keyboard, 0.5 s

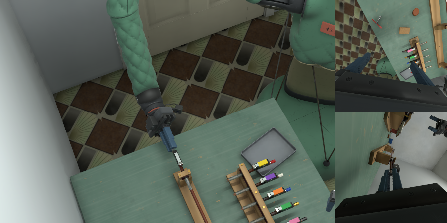R -84 1615 763, 37 0 -93, 50 -84 20, 9. L 387 1377 455, 0 100 0, -96 0 27, 110. Camera 1693, -5 87 48, 100 6 0

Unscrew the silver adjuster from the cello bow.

R> w1 k6 j15 x3
